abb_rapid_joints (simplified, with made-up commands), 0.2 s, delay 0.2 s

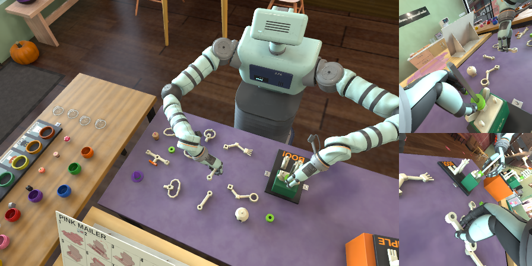R joints 82 47 -51 81 124 -84 -20, 596 -81 68, 1 -1 -100, 3 100 -1, 8, tips 15 28 106, 19 50 105, 4 47 105. L joints 80 88 -57 116 105 -53 48, 549 209 138, -7 -29 -95, -93 37 -5, 32, tips 12 -18 104, 17 -63 106, 3 -63 107. Torso joints 124. Base. Camera 1064 136 1098, -49 -28 -82, -41 91 -7
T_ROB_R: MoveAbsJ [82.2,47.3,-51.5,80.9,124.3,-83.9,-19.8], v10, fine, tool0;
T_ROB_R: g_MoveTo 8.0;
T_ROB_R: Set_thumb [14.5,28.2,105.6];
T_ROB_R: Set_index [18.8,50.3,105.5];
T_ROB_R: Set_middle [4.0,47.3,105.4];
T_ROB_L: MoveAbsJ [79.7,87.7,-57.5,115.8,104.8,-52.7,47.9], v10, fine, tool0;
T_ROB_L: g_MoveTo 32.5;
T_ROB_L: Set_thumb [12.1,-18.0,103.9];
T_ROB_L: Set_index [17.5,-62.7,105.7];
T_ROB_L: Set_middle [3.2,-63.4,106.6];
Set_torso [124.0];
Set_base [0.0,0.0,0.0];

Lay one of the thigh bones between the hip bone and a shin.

T_ROB_R: MoveAbsJ [88.6,41.7,-54.7,87.5,119.9,-81.3,-6.5], v300, fine, tool0;
T_ROB_R: g_MoveTo 0.4;
T_ROB_R: Set_thumb [13.2,36.2,103.4];
T_ROB_R: Set_index [18.9,49.3,105.6];
T_ROB_R: Set_middle [4.1,41.7,102.8];
T_ROB_L: MoveAbsJ [86.5,80.1,-58.2,105.1,108.7,-65.9,36.5], v300, fine, tool0;
T_ROB_L: g_MoveTo 37.8;
T_ROB_L: Set_thumb [12.1,-14.7,104.9];
T_ROB_L: Set_index [17.4,-65.5,104.9];
T_ROB_L: Set_middle [3.2,-65.1,105.9];
Set_base [0.0,-0.1,0.0];
